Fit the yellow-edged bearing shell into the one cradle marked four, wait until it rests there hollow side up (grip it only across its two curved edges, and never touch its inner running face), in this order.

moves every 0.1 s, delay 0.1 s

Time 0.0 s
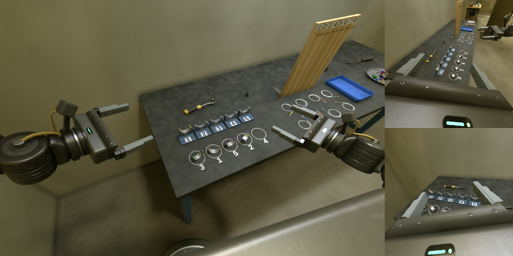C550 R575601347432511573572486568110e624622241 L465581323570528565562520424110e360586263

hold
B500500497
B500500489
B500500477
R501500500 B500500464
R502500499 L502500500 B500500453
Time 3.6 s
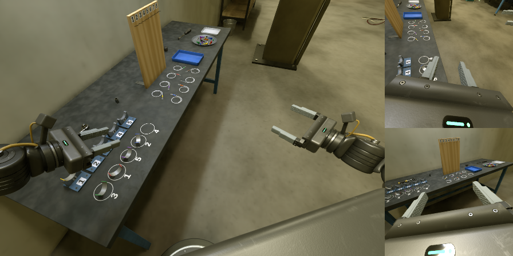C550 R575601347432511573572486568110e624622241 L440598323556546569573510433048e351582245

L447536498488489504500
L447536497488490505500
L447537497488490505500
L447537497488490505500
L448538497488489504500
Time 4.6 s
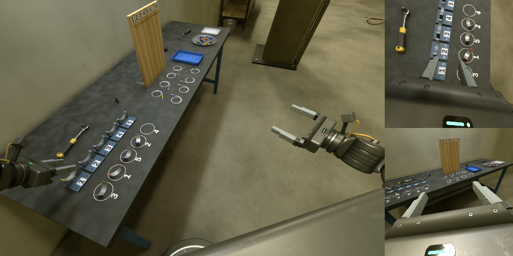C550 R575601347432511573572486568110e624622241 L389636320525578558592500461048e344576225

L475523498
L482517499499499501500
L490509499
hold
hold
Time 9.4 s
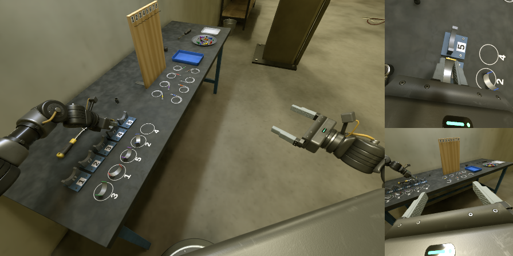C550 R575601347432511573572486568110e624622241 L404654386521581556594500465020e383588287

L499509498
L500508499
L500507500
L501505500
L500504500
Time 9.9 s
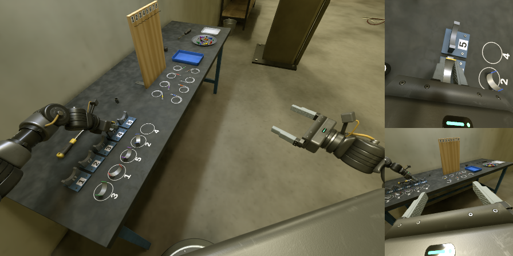C550 R575601347432511573572486568110e624622241 L404658386521581555594500465020e384590287

L500503500
hold
L500502500
hold
hold
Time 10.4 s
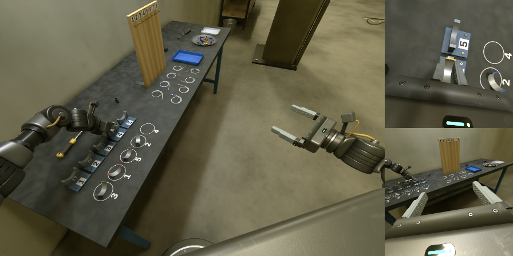C550 R575601347432511573572486568110e624622241 L404659386521581555594500465020e384590287

hold
L500501500500500500522
hold
hold
hold
hold
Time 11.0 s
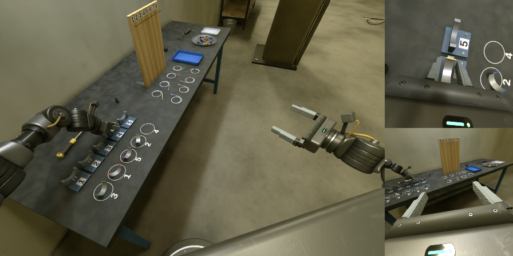C550 R575601347432511573572486568110e624622241 L404660386520581555594500465042e385590287

hold
L500495499500500500540
L499487497500500500540
L497477494500500500540
L496468491500500500540
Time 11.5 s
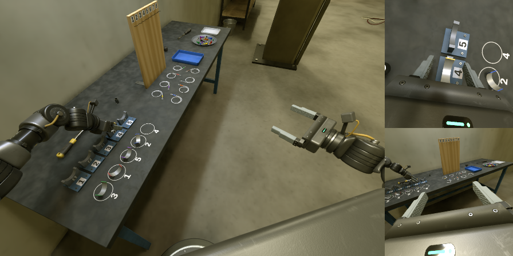C550 R575601347432511573572486568110e624622241 L403657385520581556594500465078e383590287

L495462488
L495459486
L494460485
L494464485
L495472487
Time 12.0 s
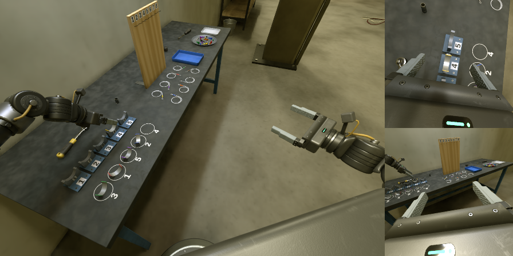C550 R575601347432511573572486568110e624622241 L400636378520581556594501466110e371582280

L497478490
L498486493
hold
hold
hold
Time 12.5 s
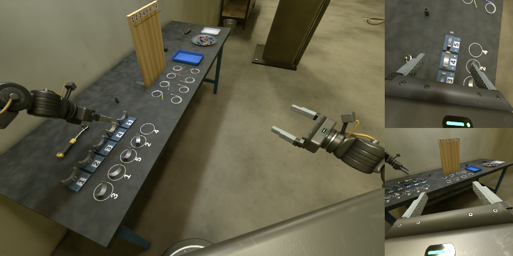C550 R575601347432511573572486568110e624622241 L400630375520581556594500465110e368579278

hold
hold
hold
hold
hold
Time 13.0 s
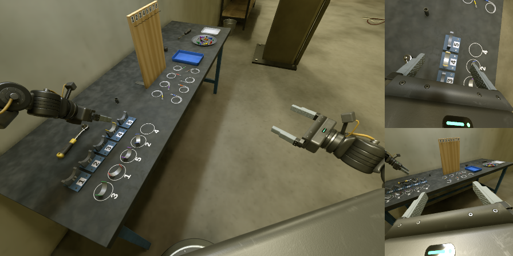C550 R575601347432511573572486568110e624622241 L400630375520581555594500465110e368579278

hold
hold
hold
hold
hold
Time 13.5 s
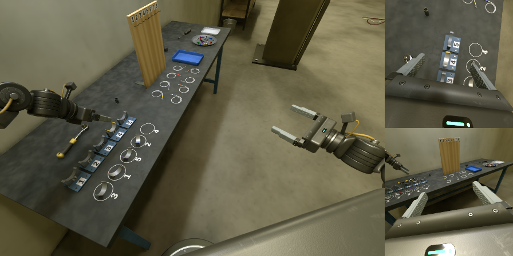C550 R575601347432511573572486568110e624622241 L400630375520581555594500465110e368579278

hold
hold
hold
hold
hold
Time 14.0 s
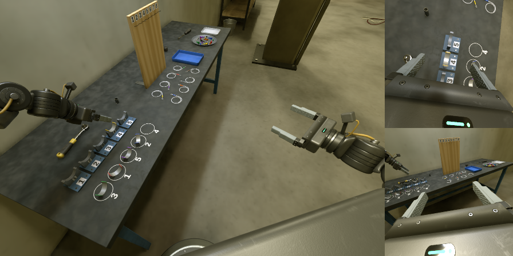C550 R575601347432511573572486568110e624622241 L400630375520581555594500465110e368579278

hold
hold
hold
hold
hold
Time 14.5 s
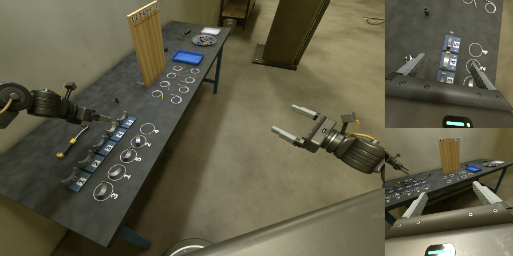C550 R575601347432511573572486568110e624622241 L400630375520581555594500465110e368579278

done
